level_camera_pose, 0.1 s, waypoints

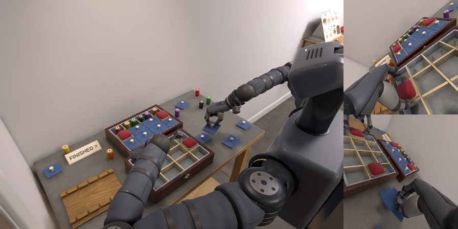R 197 674 810, -3 100 0, -94 -3 35, 3, tips 15 37 124, 24 57 126, 6 54 125, -10 42 56, -22 42 51. L -96 683 575, -1 100 0, 66 0 -75, 58, tips 15 -9 125, 24 -82 126, 7 -82 126, -10 -41 63, -22 -39 57. Base. Camera 776, 0 60 80, 100 0 0
R549669452497600500406497535003t500500500i500500500m500500500r500500500l500500500 L476671394499600500566500425058t500500500i500500500m500500500r500500500l500500500 B500500500

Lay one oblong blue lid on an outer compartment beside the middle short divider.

R539663438494600501410494543000t501511497i499493498m500496498r500499501l501500501 L472659400499600500565500424031t500485500i500513500m500514500r500500503l501500503
